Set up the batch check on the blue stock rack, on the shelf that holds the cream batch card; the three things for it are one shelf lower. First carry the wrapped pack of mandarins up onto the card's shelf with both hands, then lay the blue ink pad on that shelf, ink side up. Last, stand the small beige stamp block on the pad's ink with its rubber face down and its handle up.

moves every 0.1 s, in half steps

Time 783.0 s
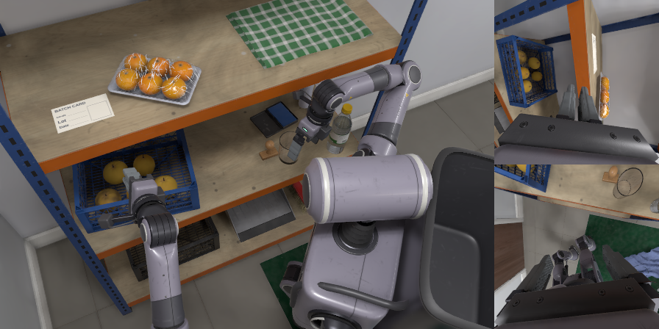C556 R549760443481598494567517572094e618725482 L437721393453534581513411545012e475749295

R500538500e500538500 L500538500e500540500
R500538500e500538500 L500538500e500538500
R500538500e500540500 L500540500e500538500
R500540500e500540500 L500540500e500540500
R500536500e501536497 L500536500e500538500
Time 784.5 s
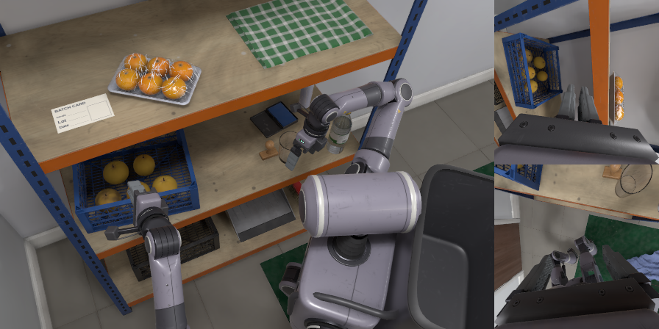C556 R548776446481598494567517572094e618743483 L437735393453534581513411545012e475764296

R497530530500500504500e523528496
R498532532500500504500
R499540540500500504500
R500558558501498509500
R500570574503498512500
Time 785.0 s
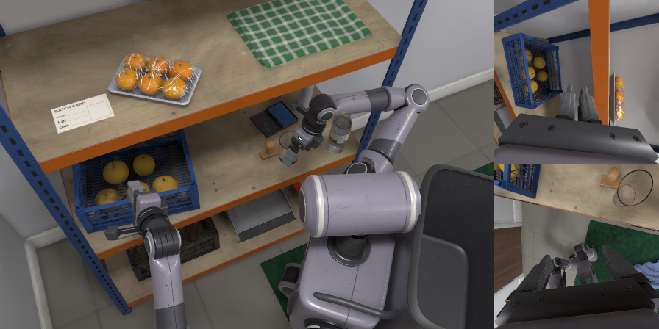C556 R548788457476597493565521573094e629744477 L437735393453534581513411545012e475764296

R506574583507500515500
R507572589510502517500 L500500500
R508564595511502519500
R509552600514504520500
R507540608517504517500
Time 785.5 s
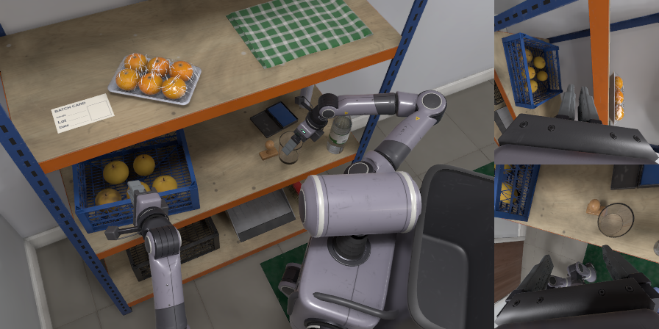C556 R549804481461592502562525574094e640741467 L437734393453534581513411545012e475764296

R505530614519506516500
R503522617518508515500
R498516618519510512500e491520517
R496516617517510509500
R493522616515512505500
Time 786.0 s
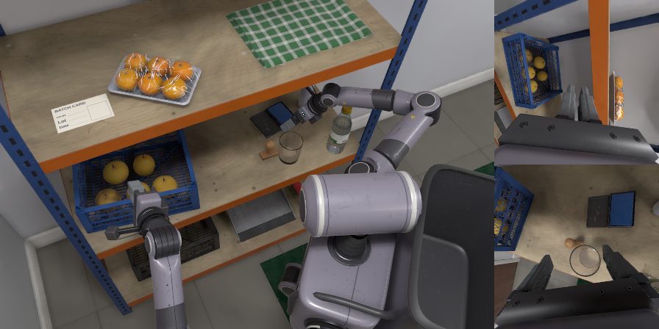C556 R549809508452586517564521574094e639744470 L437734393453534581513411545012e475764296

R492530612514514501500
R490540608512514497500
R490550604509516492500
R492560600507516489500
R497566593507516484500
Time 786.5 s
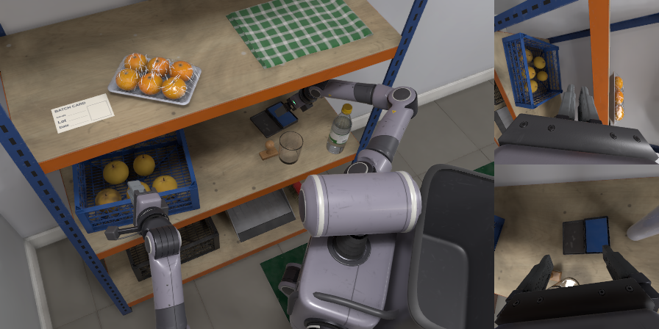C556 R546822539459586532574511566094e626751480 L437735393453534581513411545012e475764295

R503570587505516485500
R505566574503516486500
R509554558503514489500
R508538540502508492500
R507524524501506495500
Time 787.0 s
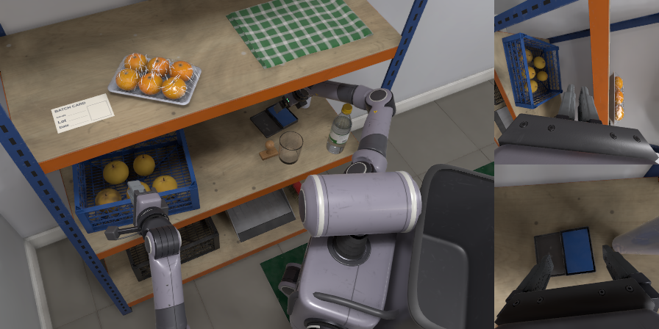C556 R548835554472588538581501558094e613760487 L437734393453534581513411545012e475764295

R503512510
hold
hold
R496510500
R492520502
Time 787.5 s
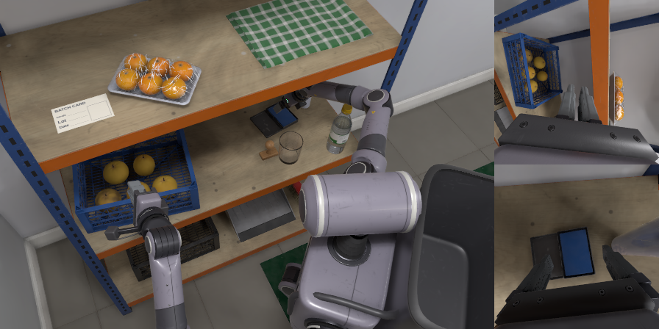C556 R548837555473588538582501557094e611761488 L437734393453534581513411545012e475764295

R487536505
R485548507
R485554507
R487552505
R490544503
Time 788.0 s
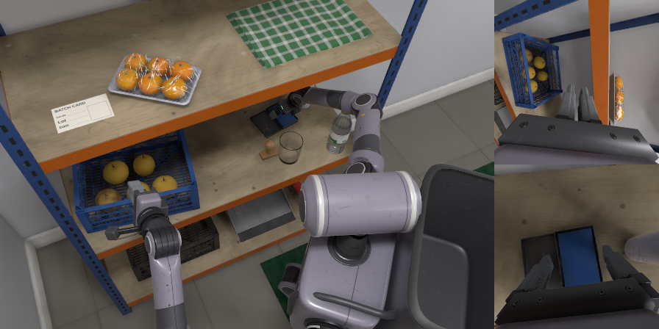C556 R544850557473588538582501557094e604767489 L437734393453534581513411545012e475764296

R497534502
R498524501
R500520500
R500520500
R500522500
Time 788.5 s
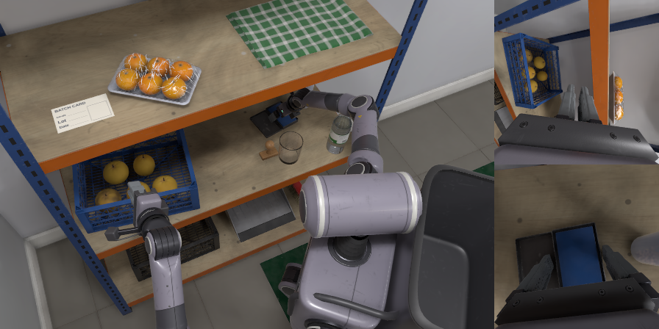C556 R544853557471588538582502557094e602770489 L437734393453534581513411544012e475764295

hold
hold
R500512500501500495496
R500506500
R500504500
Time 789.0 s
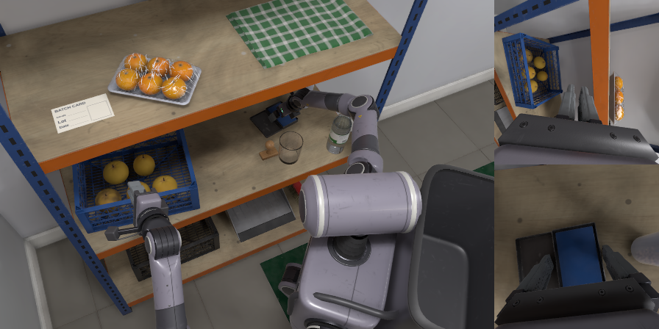C556 R544853557471588538582502557094e602770489 L437735393453534581513411545012e475764295

R500502500
R500496500
R500486500501500497496
R500468500
R500454500502500499496
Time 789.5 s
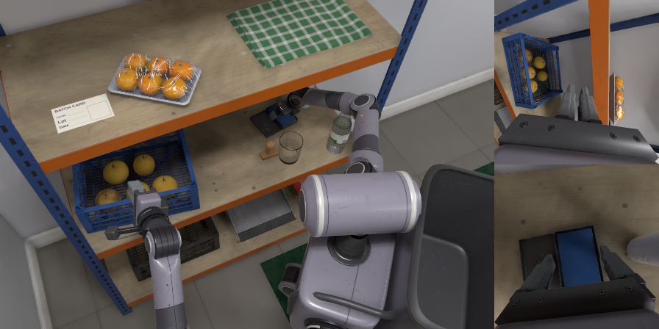C556 R544849557473588538582500557082e603768489 L437734393453534581513411545012e475764296

R500460500500500500500
R500472500500500500496
R500486500
R500496500500500500496
hold
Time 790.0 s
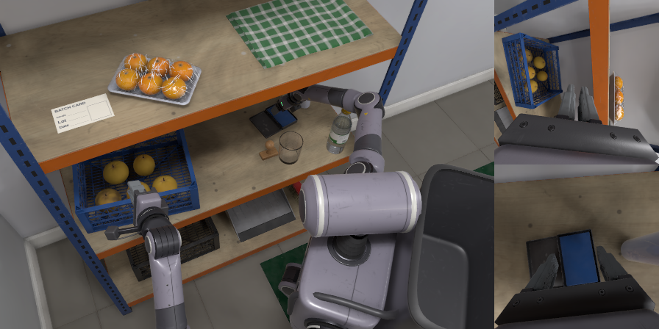C556 R544843557473588539582500557074e606766489 L437734393453534581513411545012e475764296

R500502500500500500496
hold
R500500500500500500496
R500500500
R500500500500500500496
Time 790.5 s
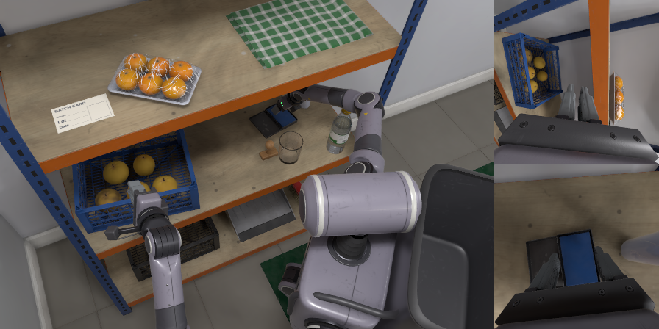C556 R544843557473588539582500557062e606766489 L437734393453534581513411545012e475764296

hold
R500500500500500500496
hold
R500500500500500500496
hold
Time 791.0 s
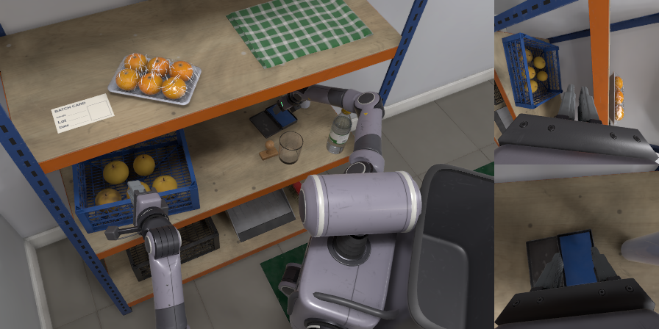C556 R544843557473588539582500557054e606766489 L437734393453534581513411545012e475764295

R500500500500500500496
hold
R500500500500500500496
hold
R500500500500500500496
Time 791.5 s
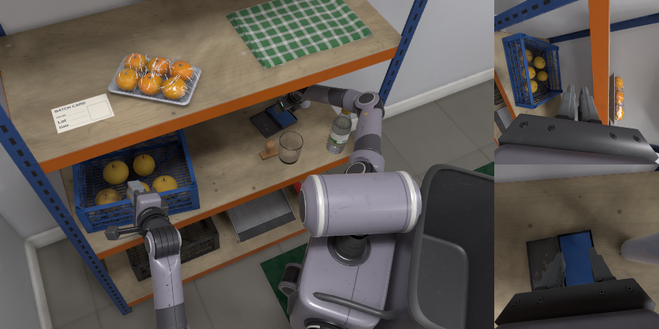C556 R544843557473588539582500557046e606766489 L437734393453534581513411545012e475764295

hold
R500500500500500500496
hold
R500500500500500500496
hold
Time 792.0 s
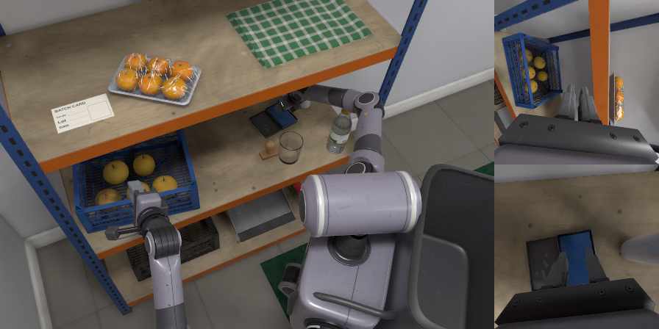C556 R544843557473588539582500557034e606766489 L437734393453534581513411545012e475764295

R500500500500500500496
hold
R500500500500500500496
hold
R500500500500500500496
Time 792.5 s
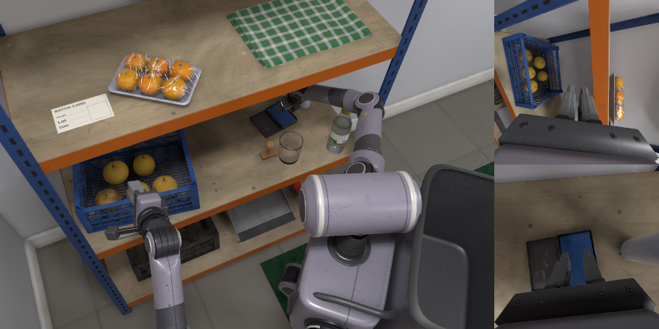C556 R544843557473588539582500557022e606766489 L437734393453534581513411545012e475764295

hold
R500500500500500500496
hold
R500500500500500500496
hold
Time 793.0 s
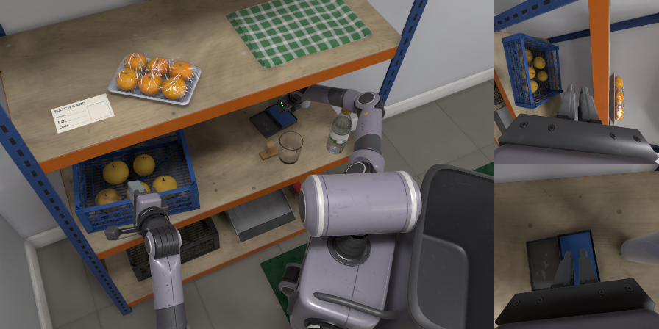C556 R544843557473588539582500557014e606766489 L437734393453534581513411545012e475764295

R500500500500500500496
hold
R500500500500500500497
hold
R500500500500500500540
R500500500500500500540
R500500500500500500540
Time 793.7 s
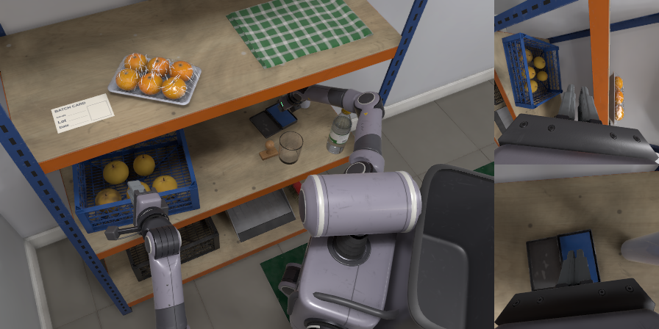C556 R544843557473588539582500557004e606766489 L437734393453534581513411545012e475764295

R500500500500500500540
R500500500500500500540
R500500500500500500540
R500500500500500500540
R500500500500500500540
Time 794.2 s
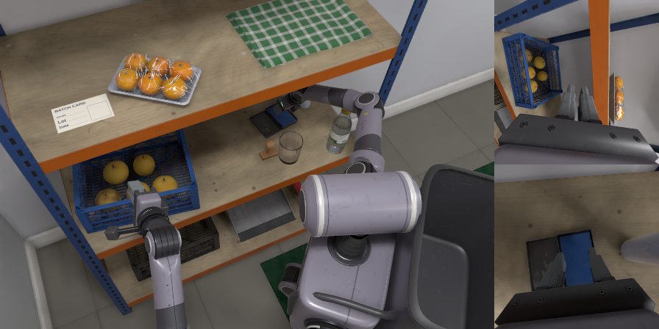C556 R544843557473588539582500557056e606766489 L437734393453534581513411545012e475764295

R500500500500500500540
R500500500500500500522
hold
hold
hold
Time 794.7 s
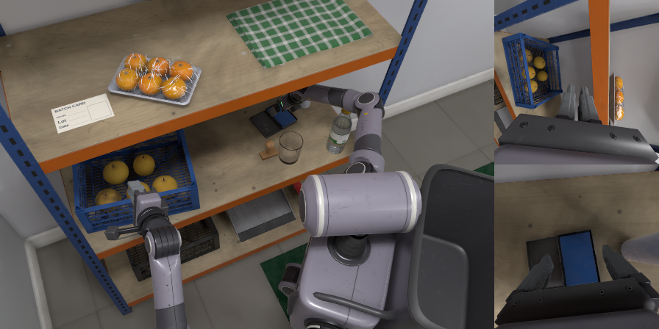C556 R544843557473588539582500557094e606766489 L437734393453534581513411545012e475764295

hold
R500502500
R500510500
R499520498
R498528497
R499534498
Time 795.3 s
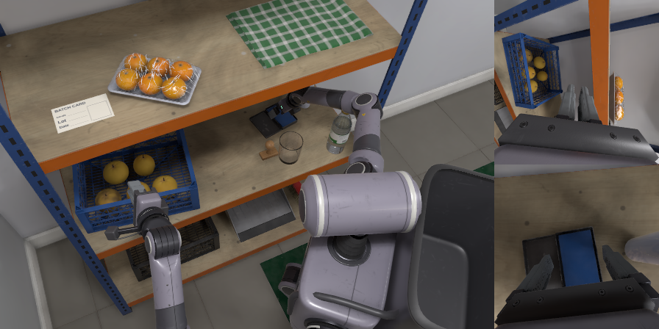C556 R544848556473588539582500557094e605767489 L437735393453534581513411545012e475764295

R498532501
R500528500
R500520500
R500512500
hold
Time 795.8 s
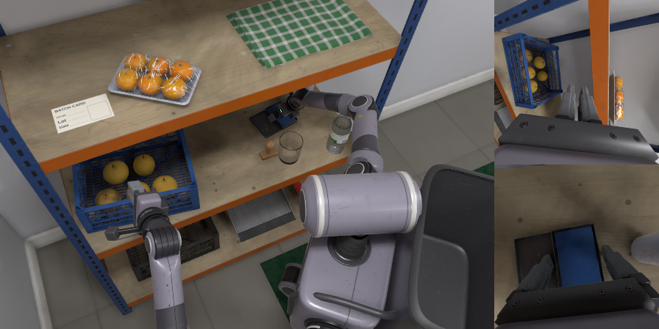C556 R543853557473588539582501557094e602770489 L437734393453534581513411545012e475764295

hold
hold
R500506500499500498496
hold
R500506500499500498496
hold
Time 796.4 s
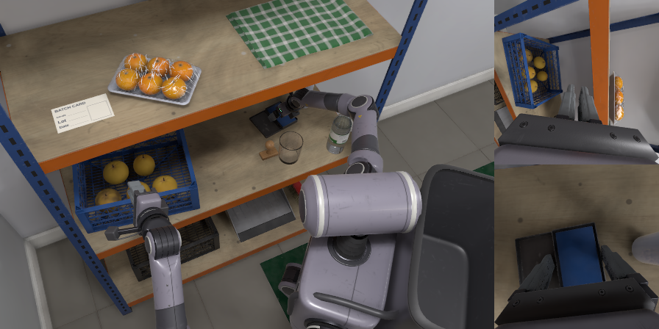C556 R543853557472588538582501557090e602770489 L437734393453534581513411545012e475764295

R502506499501498497496
hold
R502506499501500497496
R502506499501500497496
hold
R500506500501500497496
hold
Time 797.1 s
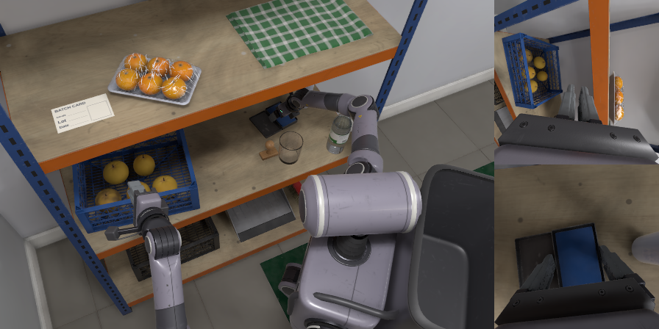C556 R543853556472588538582501557085e602770489 L437734393453534581513411545012e475764295

R500506500501498497496
R500506500501498497505
hold
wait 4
R500500500
R500492500
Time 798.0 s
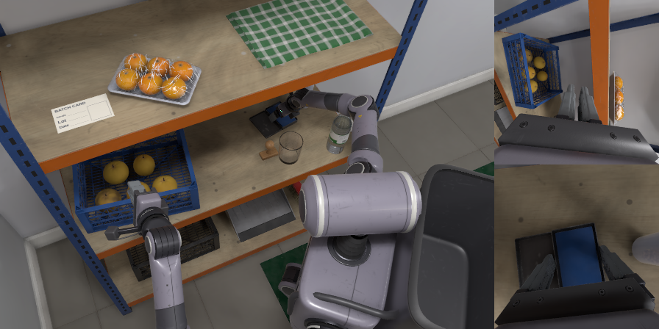C556 R543853556472588538582501557085e602770489 L437735393453534581513411545012e475764295

R500478500
R497462499
R495446496501498502500
R492434491499496503500
R489420481499490503500
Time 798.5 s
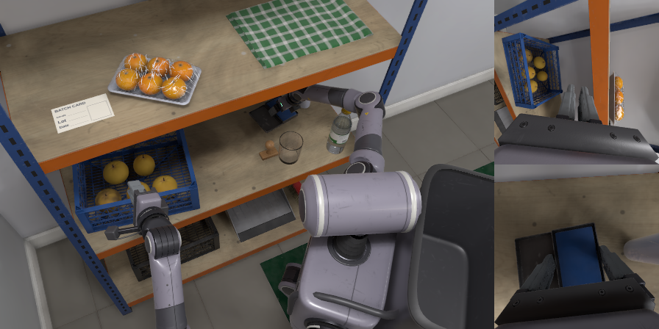C556 R542840555471588538581501559085e606765489 L437734393453534581513411545012e475764296

R484410473501486502500
R484406461501482502500
R487408452499480503500e546472487
R493412439499476503500e550472479
R500422426499474503500e553472475
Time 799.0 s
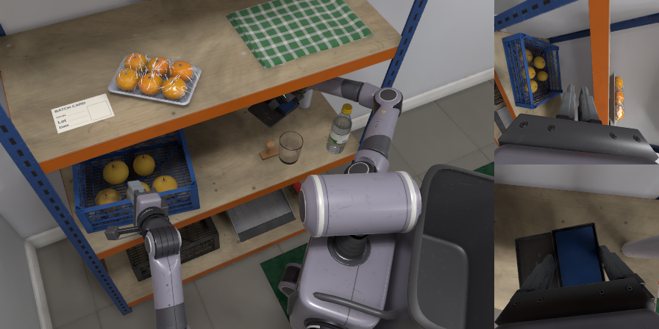C556 R540817543464587533569501573085e617757485 L437735393453534581513411545012e475764296

R507436414500470500500e557474470
R513448406500468500500e557472466
R518460398498468501500e558470461
R522472393498468501500e558472456
R524478392500466500500e558480453
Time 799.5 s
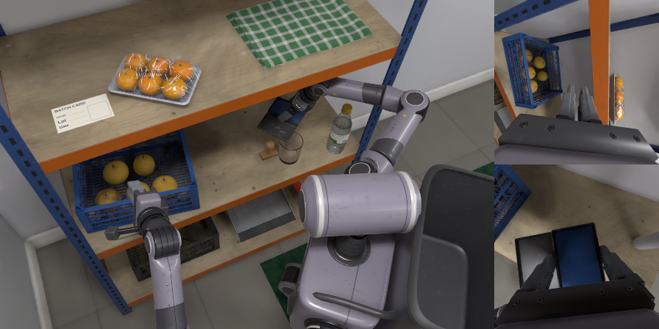C556 R544806520456587524549501587085e633750476 L437735393453534581513411545012e475764296

R526482391500466500500
R525484390500466500500
R524482388499466498500
R521474392499464498500
R518466394496462498500
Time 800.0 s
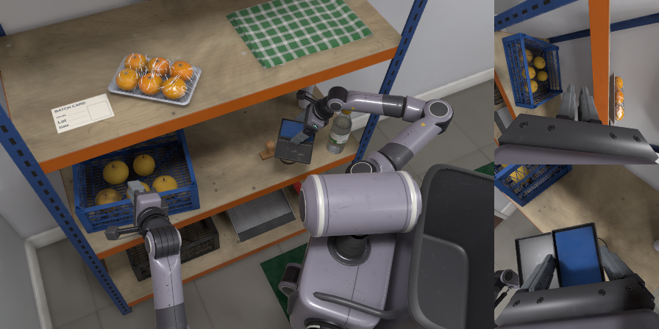C556 R551799489452587509517499599085e645746463 L437735393453534581513411545012e475764295

R514458396496462498500e529512466
R510448401498464497500
R504438406498464497500
R499430412495464496500
R494422417495464496500
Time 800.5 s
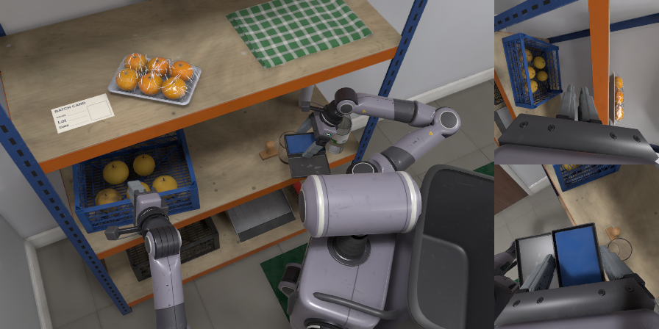C556 R554784465455589493485500599085e649748459 L437734393453534581513411545012e475764296

R490418422496466498500
R491424431496470500500
R491434442496474500500
R492452460497482499500
R493468474497488499500
